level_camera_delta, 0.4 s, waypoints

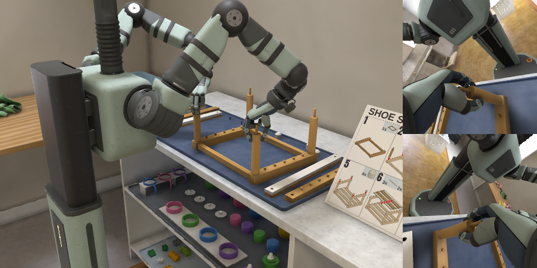R 155 477 1134, 0 100 0, -97 0 26, 19, tips 11 24 104, 20 56 106, 5 55 105, -8 34 52. L -24 476 1401, 0 100 1, 24 -1 97, 28, tips 15 -19 104, 21 -60 105, 5 -60 105, -8 -34 49. Base. Camera 634, -1 38 93, 100 2 0

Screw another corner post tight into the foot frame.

R500500499500598500485t504512497i499493498m500494498r500500498 L498498499500402499501t499500500i499500500m500500500r500500506 B500500500
